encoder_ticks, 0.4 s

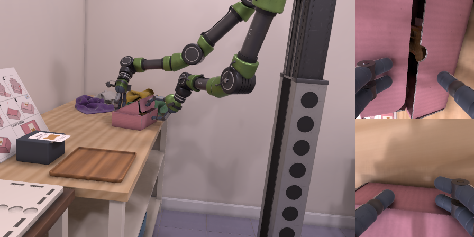R joints 11 36 46 46 -86 76, 679 -246 65, 9 9 -99, -6 -99 -10, 47, tips 0 -33 145, 12 31 147, -12 32 147. L joints -57 14 74 -17 -71 47, 505 -207 82, 88 -20 -44, -43 10 -90, 53, tips 0 35 145, 12 -34 147, -12 -34 146. Torso joints 747. Base. Camera 312 1355 414, 4 -97 -22, -100 -6 8
2177,2453,2576,2569,1070,2909,47,0,-33,145,12,31,147,-12,32,147,1405,2204,2894,1849,1241,2583,53,0,35,145,12,-34,147,-12,-34,146,747,0,0,2048

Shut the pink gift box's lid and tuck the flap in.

2177,2452,2576,2568,1070,2909,48,0,-33,145,12,31,146,-12,32,147,1413,2218,2856,1883,1239,2576,53,0,36,145,12,-34,147,-12,-35,147,747,0,0,2048
